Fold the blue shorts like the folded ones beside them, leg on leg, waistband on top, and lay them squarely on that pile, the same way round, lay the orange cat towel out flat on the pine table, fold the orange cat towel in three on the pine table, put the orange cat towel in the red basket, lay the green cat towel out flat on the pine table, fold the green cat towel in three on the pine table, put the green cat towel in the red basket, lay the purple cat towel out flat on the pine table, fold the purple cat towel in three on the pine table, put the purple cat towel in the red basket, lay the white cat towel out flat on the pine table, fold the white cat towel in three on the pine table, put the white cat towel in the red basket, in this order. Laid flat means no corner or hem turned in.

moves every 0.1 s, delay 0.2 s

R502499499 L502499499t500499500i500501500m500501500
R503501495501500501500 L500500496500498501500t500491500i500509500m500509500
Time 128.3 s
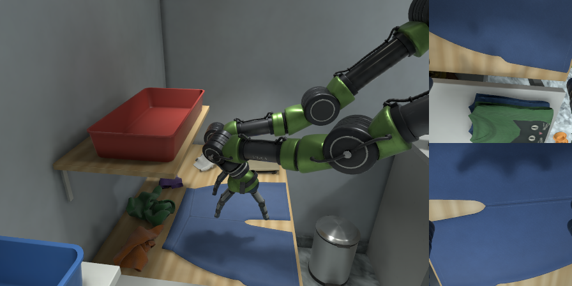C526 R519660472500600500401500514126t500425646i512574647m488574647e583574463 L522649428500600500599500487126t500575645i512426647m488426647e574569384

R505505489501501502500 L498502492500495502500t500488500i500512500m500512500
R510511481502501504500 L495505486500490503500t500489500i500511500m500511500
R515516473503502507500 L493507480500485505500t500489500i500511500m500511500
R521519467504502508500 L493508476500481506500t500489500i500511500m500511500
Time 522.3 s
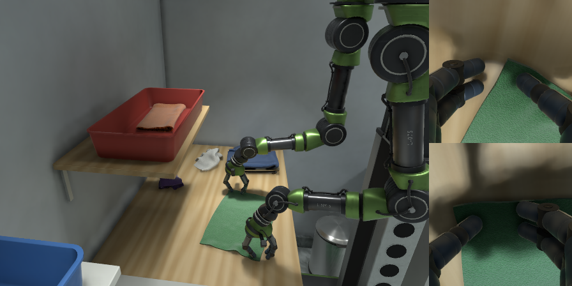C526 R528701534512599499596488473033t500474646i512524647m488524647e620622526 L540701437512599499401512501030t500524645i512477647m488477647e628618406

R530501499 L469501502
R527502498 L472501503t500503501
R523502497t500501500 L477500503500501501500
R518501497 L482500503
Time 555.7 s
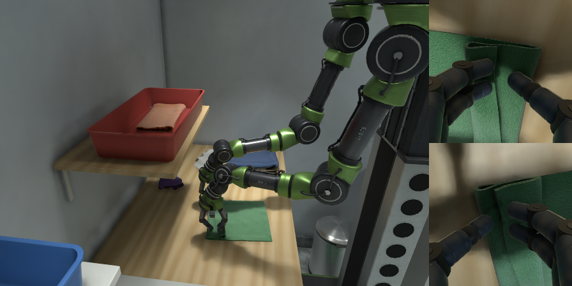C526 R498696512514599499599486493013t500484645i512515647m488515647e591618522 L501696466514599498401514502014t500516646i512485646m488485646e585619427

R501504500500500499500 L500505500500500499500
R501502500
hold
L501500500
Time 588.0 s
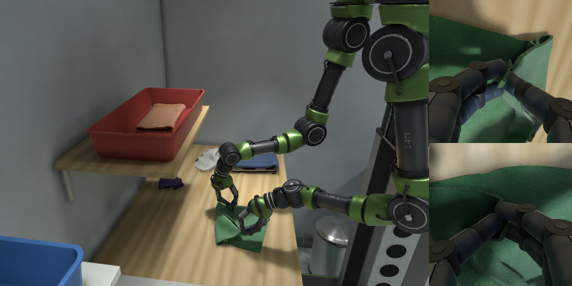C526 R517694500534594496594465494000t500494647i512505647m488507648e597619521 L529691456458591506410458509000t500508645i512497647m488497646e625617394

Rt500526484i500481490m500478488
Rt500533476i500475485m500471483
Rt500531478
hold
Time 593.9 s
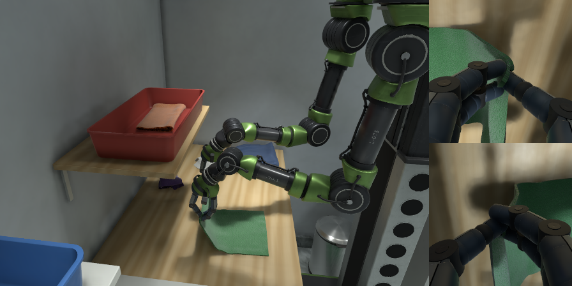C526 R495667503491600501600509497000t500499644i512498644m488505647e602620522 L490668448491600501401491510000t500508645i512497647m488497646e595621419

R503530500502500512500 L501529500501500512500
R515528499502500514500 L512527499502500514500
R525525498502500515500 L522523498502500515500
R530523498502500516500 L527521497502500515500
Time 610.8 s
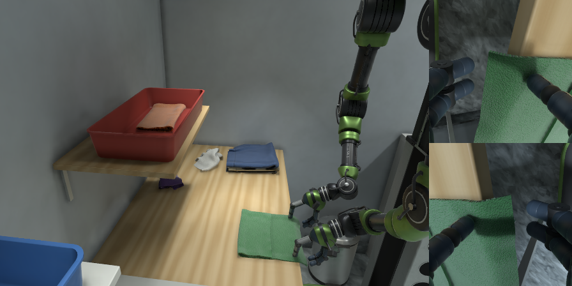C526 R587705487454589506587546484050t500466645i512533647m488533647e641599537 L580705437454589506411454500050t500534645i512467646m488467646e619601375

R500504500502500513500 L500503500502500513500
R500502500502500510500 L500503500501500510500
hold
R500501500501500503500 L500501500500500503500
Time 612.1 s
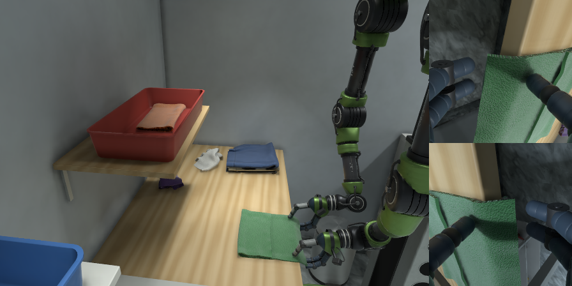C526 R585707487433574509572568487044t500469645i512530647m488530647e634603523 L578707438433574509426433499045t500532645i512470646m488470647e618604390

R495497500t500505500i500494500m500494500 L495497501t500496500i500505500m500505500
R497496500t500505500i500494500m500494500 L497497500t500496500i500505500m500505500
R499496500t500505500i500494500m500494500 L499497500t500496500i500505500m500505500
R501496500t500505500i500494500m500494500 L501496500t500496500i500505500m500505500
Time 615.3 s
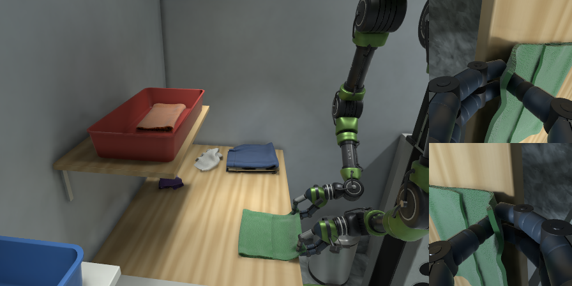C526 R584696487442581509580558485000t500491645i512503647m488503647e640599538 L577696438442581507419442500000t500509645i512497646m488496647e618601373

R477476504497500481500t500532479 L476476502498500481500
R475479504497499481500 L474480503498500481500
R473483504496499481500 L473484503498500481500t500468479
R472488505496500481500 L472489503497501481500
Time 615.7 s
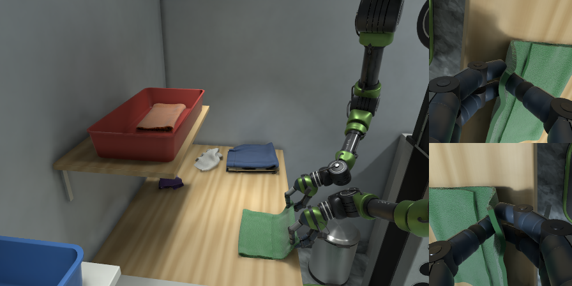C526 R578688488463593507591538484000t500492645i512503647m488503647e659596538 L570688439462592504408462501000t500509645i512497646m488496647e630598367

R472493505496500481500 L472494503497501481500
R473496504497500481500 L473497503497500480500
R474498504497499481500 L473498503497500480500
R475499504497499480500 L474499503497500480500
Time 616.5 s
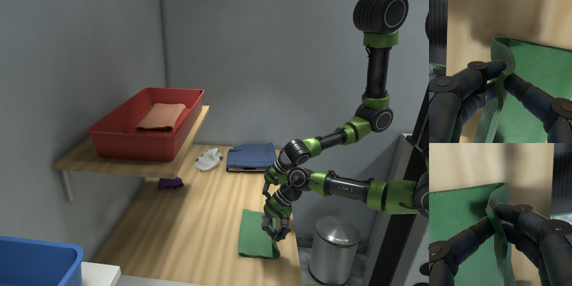C526 R559683491510600499598490483000t500492645i512503647m488503647e648603512 L552683442510599499401510502000t500508645i512497647m488497647e628604393

R474515504497500480500 L473515504497500481500
R475518504497500481500 L474519503496500481500
R477520503497500482500 L476520503497500482500
R480520503498500484500 L480519502497500484500
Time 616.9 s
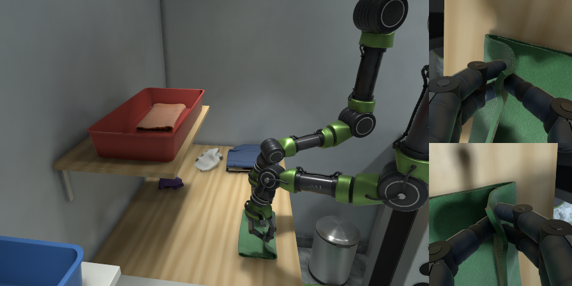C526 R552686492530595496594470484000t500492645i512503647m488503647e633604507 L544686443530595496405530502000t500508645i512497647m488496647e615604401

R484518502498500487500 L484518502498500487500
R489515502499500490500 L489515501498500490500
R494511501499500493500 L493511500498500493500
L498506500499500496500
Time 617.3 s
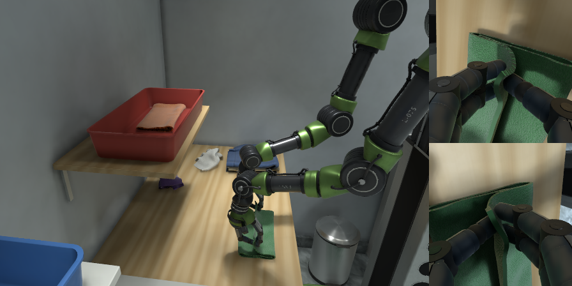C526 R544693493548587493586451485000t500492645i512502647m488503647e612601504 L536693444548587493412548501000t500508645i512497647m488496647e595600411

R500502500500500498500
hold
hold
L501500499
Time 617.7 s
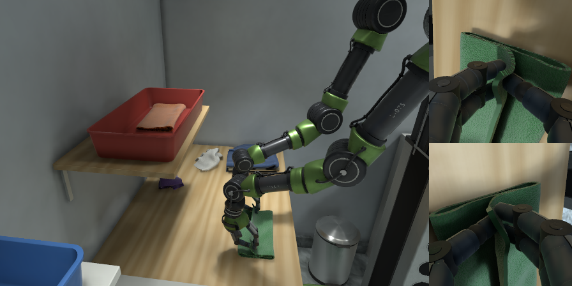C526 R543696493553584492583446486000t500492645i512502647m488503647e604599504 L534696444554584493416554500000t500508645i512497647m488496647e587597415

hold
R500500499 L500500500
R498501499 L498500502
R497501498 L498500502
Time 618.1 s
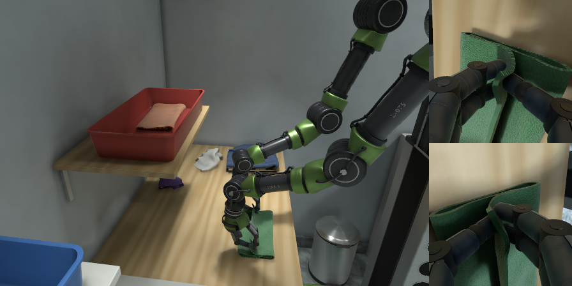C526 R542696493554584493583446486000t500492645i512502647m488503647e603599504 L534696444553584493416554500000t500508645i512497647m488496647e587596415

R497500499 L498500502
R498499499
hold
hold
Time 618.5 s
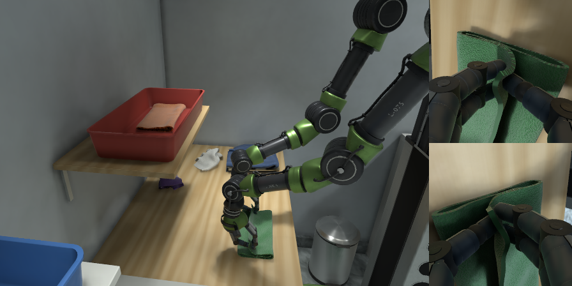C526 R541697493554584493583446486000t500492645i512502647m488503647e601598503 L533697444554584493416554500000t500508645i512497647m488497647e585596416

L501499500
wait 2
Rt500530480i500475485m500475485 L500499500t500470481i500525485m500525485
R500499500t500520488i500486491m500486491 Lt500480488i500514491m500514491
R499499500t500499497i500506498m500505498 Lt500501498i500495498m500495498
Rt500486501i500517500m500517500 L500498500t500514501i500483500m500483500
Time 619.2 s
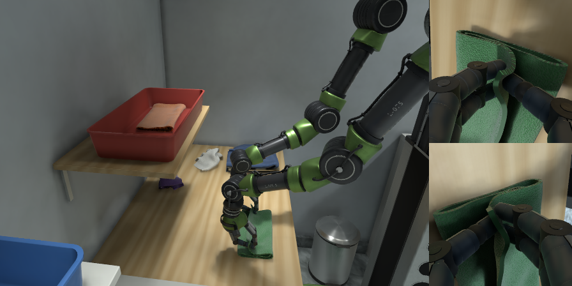C526 R541696492554584493583446486000t500492645i512502647m488503647e601598503 L533697445554584493416554500000t500508645i512497647m488497647e585595416

R499499500t500483501i500520500m500519500 L499498500t500517501i500481500m500481500
Rt500484502i500518501m500517501 Lt500516502i500483501m500483501
R499498500t500494501i500508501m500507501 L499499500t500506501i500493501m500493501
Rt500499500
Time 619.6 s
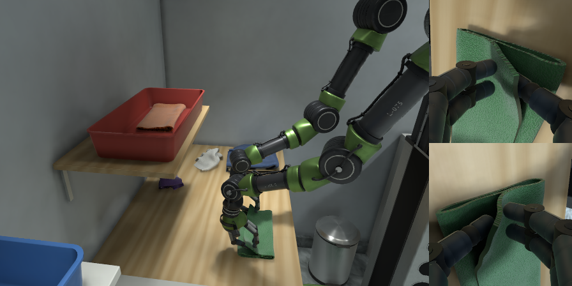C526 R540696493554584493583446485016t500482645i512515646m488515646e600597503 L533696445554584493416554500016t500518645i512485646m488484646e584595416

Ri500499500m500499500 Lt500499500i500501500m500501500
Rt500501500 L501499499t500499500
hold
hold
hold
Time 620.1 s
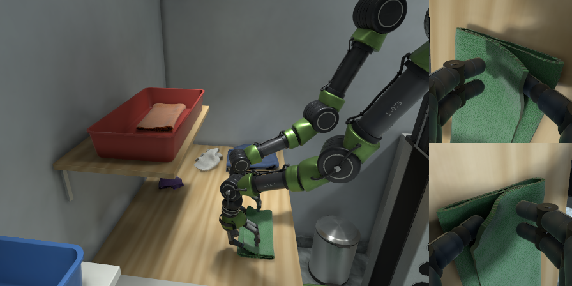C526 R540696493554584493583446485029t500476645i512523646m488522647e600597503 L532696445554584492416554500029t500524646i512478647m488477647e584595416

R497498501 L496498501
R492497501 L491496501
R485494502500500502500 L484494502500500501500
R480492503500500504500 L481492503500500503500
R482488503501500508500 L483488503501501508500
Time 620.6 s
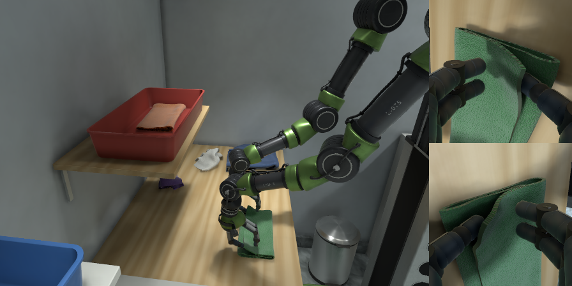C526 R539696493554584493583446485028t500477646i512523646m488522647e598597503 L531696445554584492416554500029t500523646i512478647m488478647e582594417

R488483502502500511500 L489483502502501512500
R498478500502500513500 L499478500502500513500
R505475498502500513500 L506475499502500513500
R510476497502500514500 L512476498502500513500
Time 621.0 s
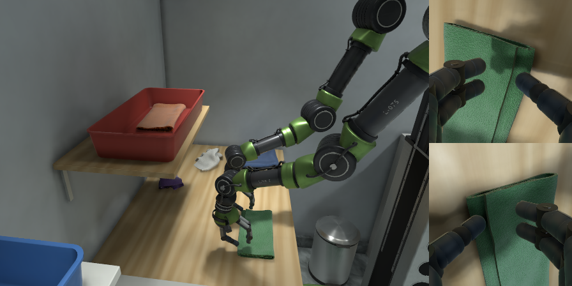C526 R532693494547588493586452485028t500477646i512522646m488522647e599597504 L524693446547588493412548501029t500523646i512478647m488478647e583595416

R513479497502500515500 L516479498502500514500
R518486496503500516500 L521487497502500516500
R522493495503500517500 L525493497503500517500
R526497494502500516500 L528498497503500517500
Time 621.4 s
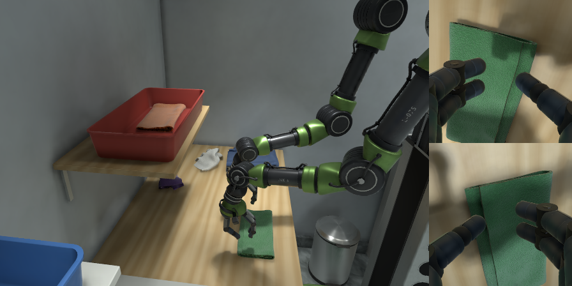C526 R534685493532595495593468484028t500477646i512522646m488522647e615602505 L527685446533594495406533502029t500523646i512478647m488478647e598601410

R529499494502500515500 L529499497503500515500
R529499495502500513500 L529499497502500513500
R528500495502500512500 L528499497502500512500
R525500495501500510500 L526500497501500510500
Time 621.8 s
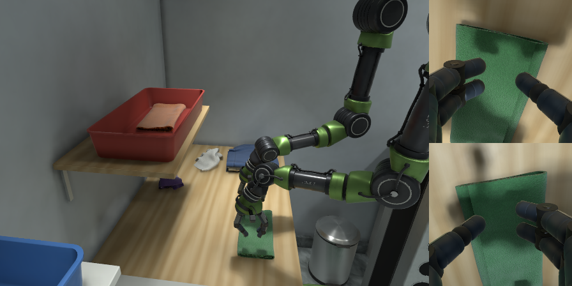C526 R543683491511599498598488483028t500477646i512522646m488522647e637604508 L536683445512599498401512502029t500523646i512478647m488478646e619604399

R523500495501500508500 L523500498501501508500
R519500496501500506500 L518500499501501506500
R514500497501500505500 L514500499501500505500
R509500499
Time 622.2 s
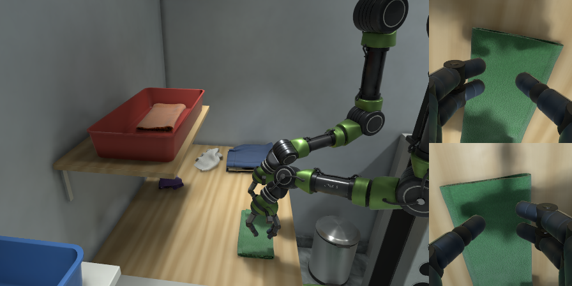C526 R550683490501600500599499483028t500477646i512522646m488522647e646603511 L544683444501600499400501503029t500523646i512478647m488478646e626604393

hold
R502499500
hold
hold
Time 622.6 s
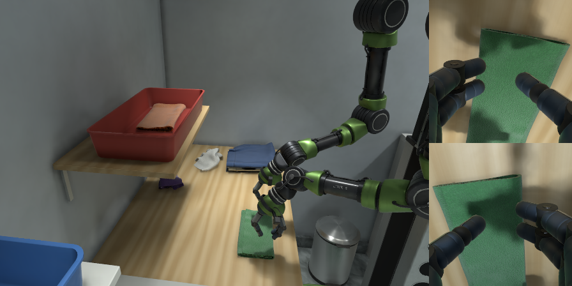C526 R553683489496600501599504483028t500477646i512522646m488522647e651603513 L547683444497600500400497503029t500523646i512478647m488478646e630603390

hold
hold
hold
hold
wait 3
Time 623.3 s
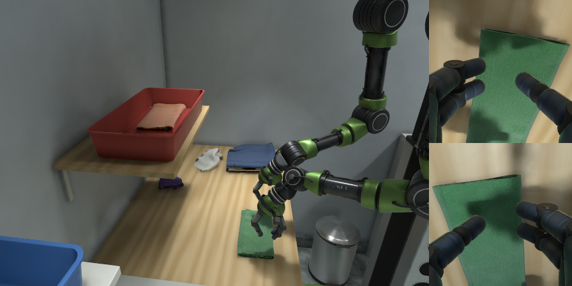C526 R553683489497600501599504483028t500477646i512522646m488522647e651603513 L547683444497600500400497503029t500523646i512478647m488478646e630603390

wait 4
R501503498t500496500i500504500m500504500 L502503499t500504500i500496500m500496500
R502507497500500501500t500487500i500512500m500513500 L503507499500500501500t500513500i500488500m500488500
R503513496t500485500i500515500m500515500 L504512499t500515500i500485500m500485500
R504517496500500502500t500488500m500512500 L505516500501500502500
R503519496 L504519500
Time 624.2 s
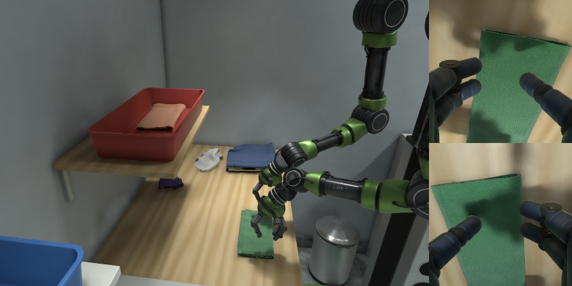C526 R554684489496600501599504483042t500470646i512529647m488529647e650603513 L547685444496600500400496503042t500530646i512471647m488471647e630603390

R503520496500500502500 L504520500501500502500
R502520497 L503520500t500501500
R501520498500500502500 L502520500500500502500
R501519499 L501519500
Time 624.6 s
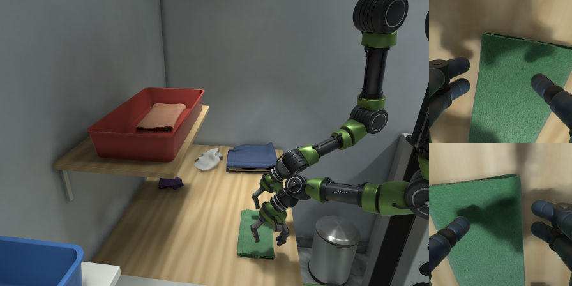C526 R554691488494600501598506483059t500461646i512537646m488537647e649603513 L548691444494600501400494502059t500538646i512463647m488463646e629603390

R501517500 L501517500
R501513500 L501513500
R501509500 L501509500
R501505500
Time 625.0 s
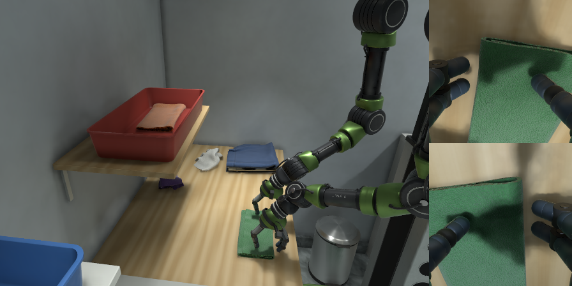C526 R555698487493600501598507483059t500461646i512538646m488538647e647603513 L548698444493600501400493503059t500539646i512463647m488462646e627604392

hold
L501500499
hold
hold
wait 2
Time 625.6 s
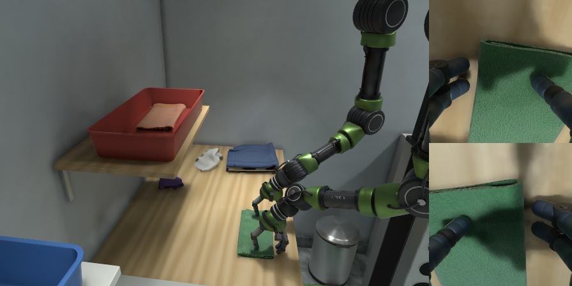C526 R555699487493600501598507483059t500461646i512538646m488538647e646603512 L549699444493600501400493503059t500539646i512463647m488463646e626604393

R501502500 L501502500
R501504500 L501504500
R500504500
R500503500
R501502500
R501502500
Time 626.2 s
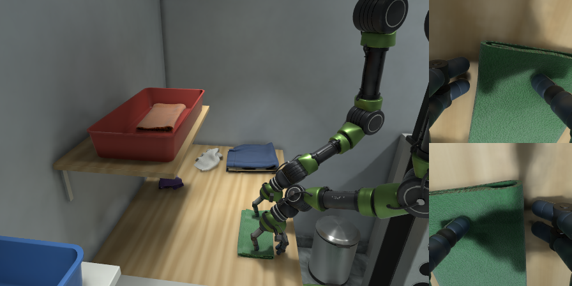C526 R555700487493600501598507483059t500461646i512538646m488538647e645603512 L549700444493600501400493503059t500539646i512463647m488463646e626604393

hold
hold
hold
R504501499 L503501499
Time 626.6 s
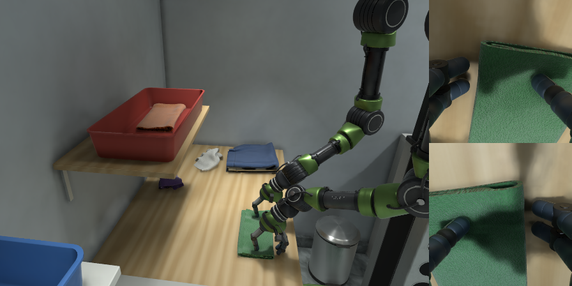C526 R554701487492600501598508483059t500461646i512538646m488538647e645603512 L549700444493600501400493503059t500539646i512463647m488463646e626604393

R508501498t500499500 L508501499
R516501498 L515501498
R523501497 L522500496
R529501496 L527500495
R532501495t500502500 L530501495
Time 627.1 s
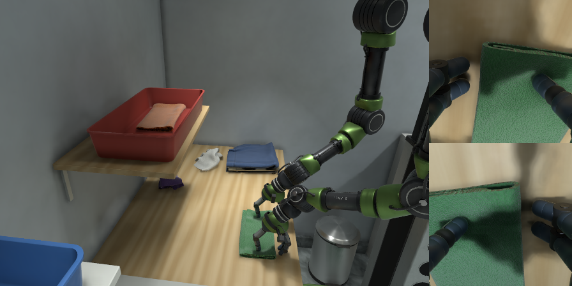C526 R557701487492600501598508483061t500459646i512538646m488538647e647603513 L551701443493600501400493503060t500540646i512463647m488463646e627604392

R532501495 L531501496
R532502495t500503500 L531501495
R531501496 L530501495
R531501496t500504500 L530501495
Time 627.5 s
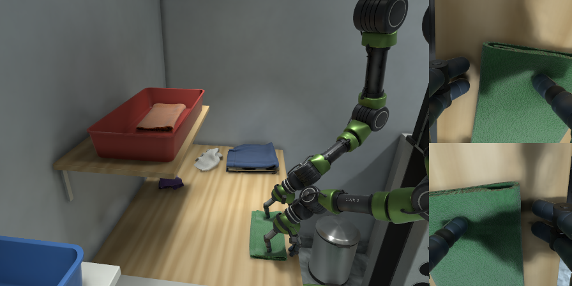C526 R567701485492600501598508483061t500459645i512538646m488538647e652602517 L561701442493600501400493503060t500540646i512463647m488462646e631603386

R532502496 L530501496
R532502495 L530501496t500498500
R531502496 L529501495
R528501496 L527501496
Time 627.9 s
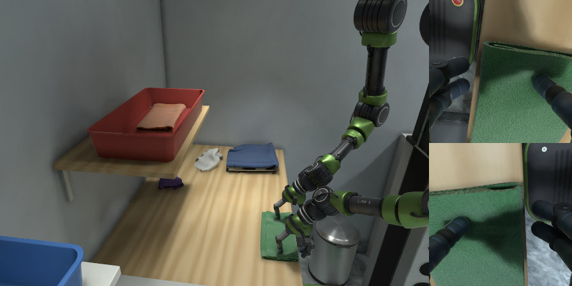C526 R577701484492600501598508483060t500461645i512538646m488538647e656600524 L571701441493600501400493503061t500540646i512463647m488462646e633601379

R523501497 L523501496
R518502497t500503500 L517501497
R513502499 L511501498
L506501499t500497499
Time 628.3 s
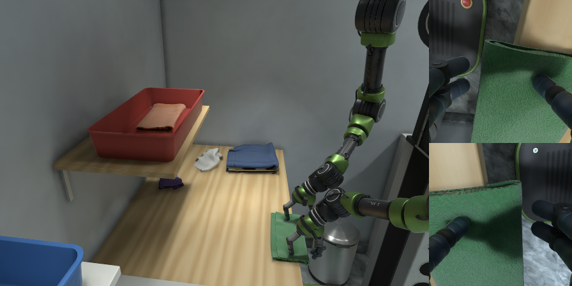C526 R586701483492600501598508483060t500461645i512538646m488538647e657599530 L580701439492600501400492503060t500540646i512463647m488462646e632600373

hold
hold
hold
hold
R502501500500500502500t500497500i500505500m500505500 L502500500501500503500t500505501i500494500m500495500
